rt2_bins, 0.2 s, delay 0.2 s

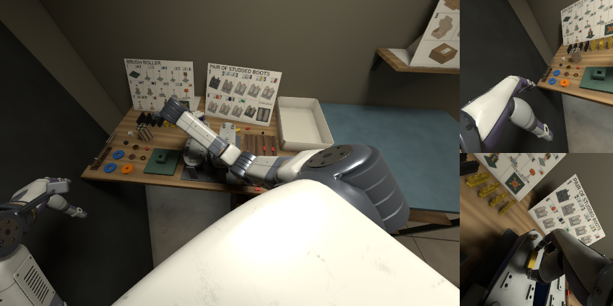R 605 -260 134, -16 -13 -98, 68 -73 -1, 28, tips 15 17 124, 15 74 125, 7 45 63, -10 43 56, -22 42 51. L 497 197 253, 18 -9 -98, -98 -8 -18, 96, tips 15 12 123, 21 -106 124, 4 -106 125, -13 -107 122, -28 -104 102. Base. Head -40 54. Camera 106 -46 672, 45 -37 -81, -64 -77 0

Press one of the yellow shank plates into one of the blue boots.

0 128 128 126 128 128 128 224 130 142 122 130 115 122 128 128 128 128 128 129 128 128 128 128 128 128 128 128 128 0 128 128 128 128 128 128 128 128 128 128 128 128 128 128 128 128 128 128 128 128
